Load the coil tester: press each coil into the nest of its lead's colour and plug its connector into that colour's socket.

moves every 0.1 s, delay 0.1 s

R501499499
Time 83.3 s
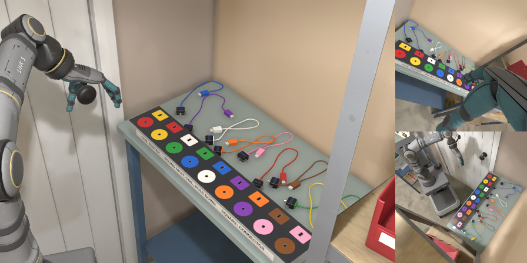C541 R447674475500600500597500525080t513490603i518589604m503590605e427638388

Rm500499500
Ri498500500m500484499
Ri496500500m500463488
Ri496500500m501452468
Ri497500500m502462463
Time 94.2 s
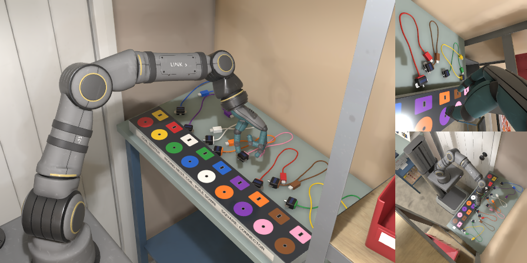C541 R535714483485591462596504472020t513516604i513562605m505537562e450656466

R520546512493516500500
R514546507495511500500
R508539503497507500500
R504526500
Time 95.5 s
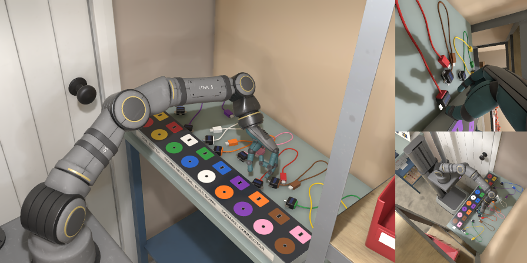C541 R543735487477587456587498451020t513516604i513562605m505537562e464680476

R500512500486499489500
R500514500487499490500
R499515500490499492500
R500513500494499495500
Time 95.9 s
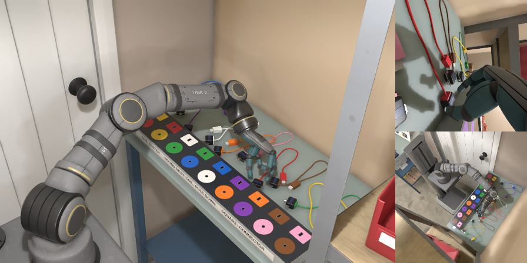C541 R543739487487582444587482454020t513516604i513562605m505537562e462685480

R500509500
hold
R500502499
hold
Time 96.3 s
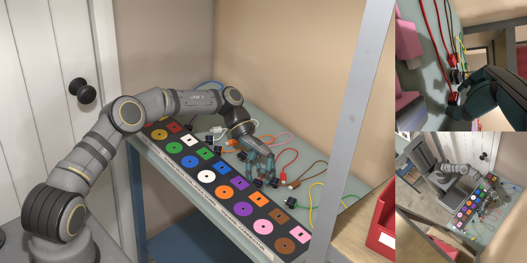C541 R543742487490580440586477455020t513516604i513562605m505537562e461689481

hold
hold
Rt500505500i500495500
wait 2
Rt500504500i500495500
Rt500504500i500495500
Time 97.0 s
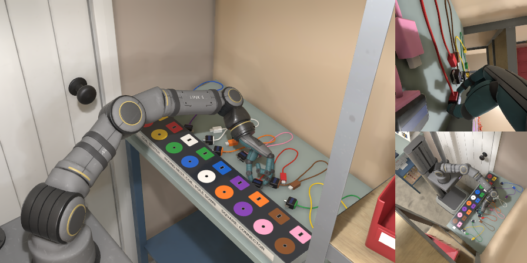C541 R543742487490580441586477455013t512521604i513558605m505536562e461689482

Rt501504499i501495499
Rt502514496i502486495m500500498
Rt503523492i504478491m500500497
Rt502524491i503477490
Rt503525491i503477491m500500497
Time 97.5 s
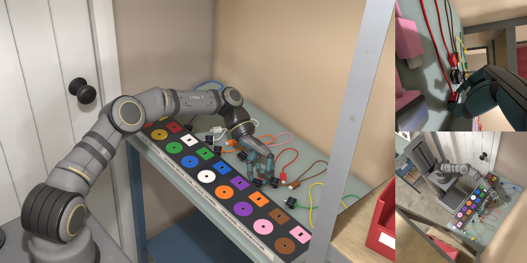C541 R543742487490580440586477455011t513522604i514555605m505537561e461689482

Rt503524491m500500497
hold
Rm500500497
hold
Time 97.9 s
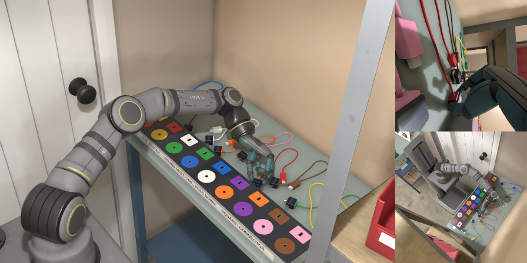C541 R543742487490580441586477455010t513523604i513555605m505537557e461689482

hold
R501488500m500500498
R501474500501500500500
R501455499502499500500
R500442499504498500500m500501498
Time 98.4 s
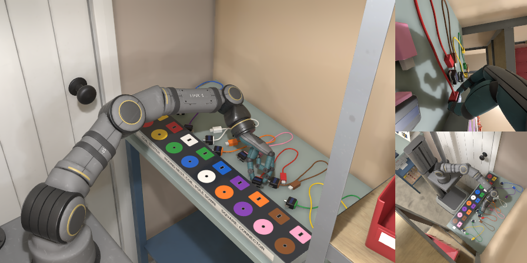C541 R543739487490580441586477455010t513523604i513555605m505537554e461687481

R500435498507496500500
R501432498510494499500
R502434497513492500500
R503436498515491500500
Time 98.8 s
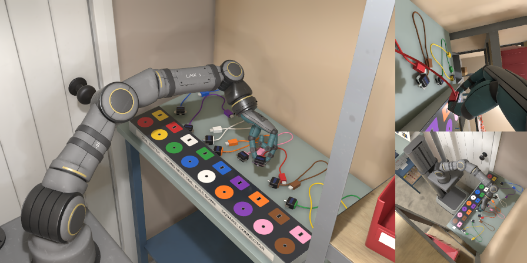C541 R543719487492584446588480457010t513523604i513555605m505538553e458675478

R505439498517490500500
R506441499517489500500
R508441500517488499500
R509442503517488499500
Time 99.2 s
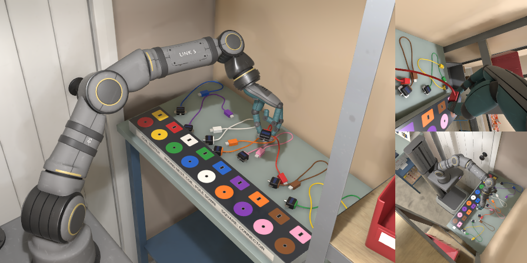C541 R545699487497592462592488464010t513523604i513555605m505538553e455662469

R508444508517489499500
R505447515517489500500
R498455526517488500500
R491463535517488501500
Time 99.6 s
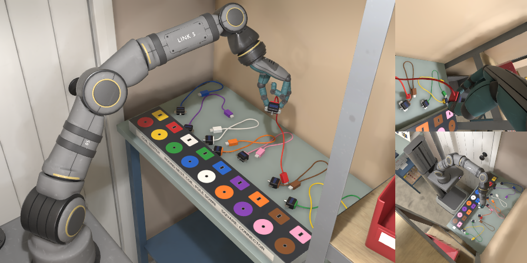C541 R547680490502598480596493475010t513523604i513555605m505538553e457656462

R482474542517488501500
R477483546516488502500
R472490549516488503500
R470495550516489503500
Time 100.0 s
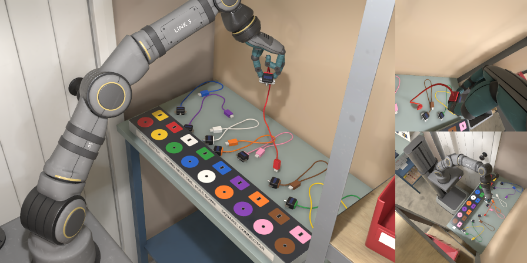C541 R542670504502600500599498487010t513523604i513555605m505538553e458655460

R469498551516489504500
R469500550515489505500
R469500551515489505500
R469502550515490505500
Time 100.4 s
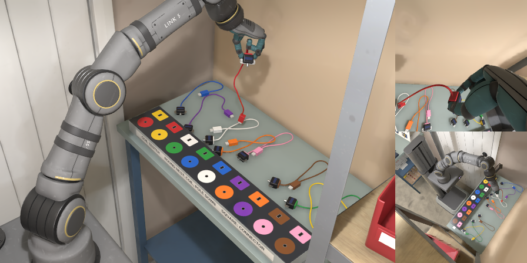C541 R532669521497598517600503500010t513523604i513555605m505538553e455654461

R468506549515490505500t501523491
R467512547515490506500
R467521540516490506500e480489495
R467531531516490505500
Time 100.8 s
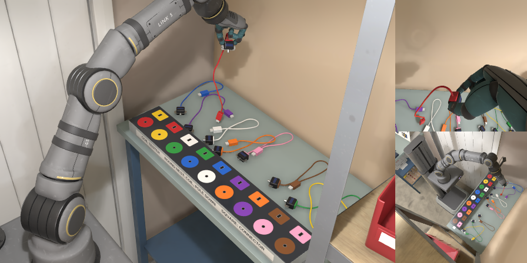C541 R521671539488594533599508513010t512523604i513555605m505538553e452654462

R467541517516490505500
R467547505516490504500
R465548495516490504500
R461546490516490504500
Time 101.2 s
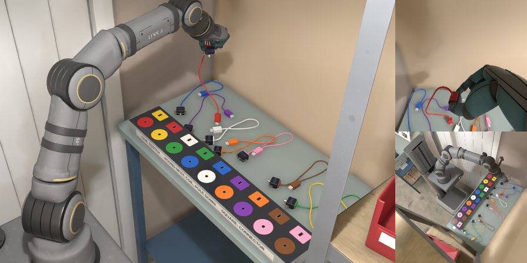C541 R510683547478585547596510526010t512523604i513555605m505538553e445648456

R457542487517490504500
R455538485516490504500
R457532484514491503500
R461527485512493502500
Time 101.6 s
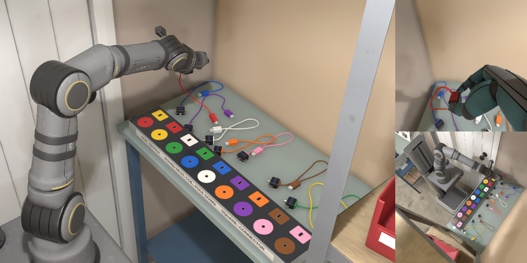C541 R495697545468574560592508540010t512523604i513555605m505538553e442642443

R462525486511493502500
R459525486511494502500
R457527485511494502500
R460535485509495501500
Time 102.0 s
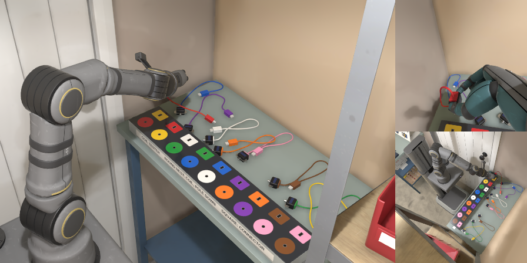C541 R481706540461564566588504548010t512523604i513555605m505538553e440640437

R468544486507496501500
R481546489505498500500
R492542493
R499528497t504523491
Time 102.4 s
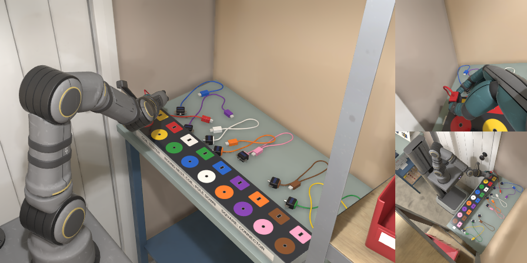C541 R469718536456557569585501553010t512523604i513555605m505538553e440640438

R501515499
hold
hold
hold
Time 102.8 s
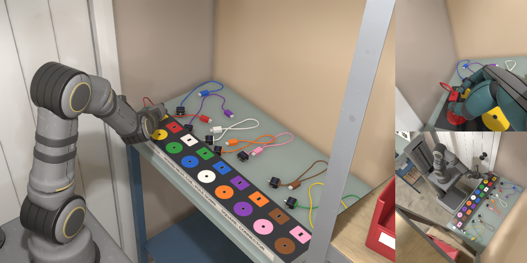C541 R468726535457557570585500553010t513523604i513555605m505538553e442642443

R500503500
R500506500500499500500
R500508500
R501507500
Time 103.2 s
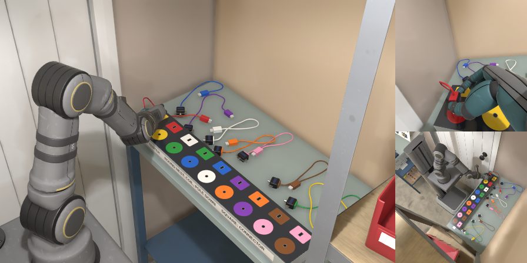C541 R468727535456557570585500553010t513523604i513555605m505538553e443642444

R501506500
R501506500
R501506500
R501506500
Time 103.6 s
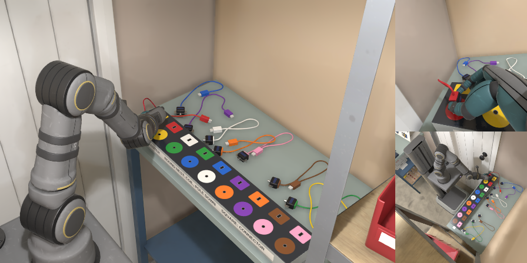C541 R468729535456557570584500553010t513523604i513555605m505538553e444643446

hold
hold
hold
hold
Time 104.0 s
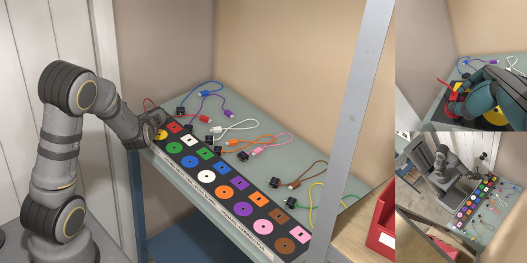C541 R468731535456557570584500554010t513523604i513555605m505538553e445643447

Rt502526490i505474489
R500502500499500500500t502527489i505472488
R499503500t502528488i505472487
R499505500499500499500
R499506499
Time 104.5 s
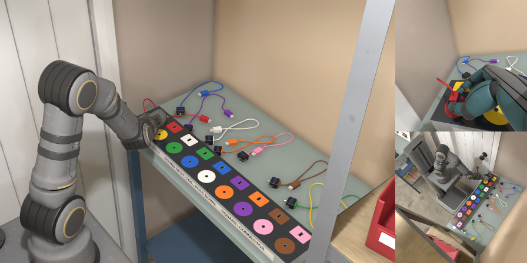C541 R468731535456557569584500554010t513523604i513555605m505538552e445644447

R499506499499500500500
hold
hold
hold
R499506501
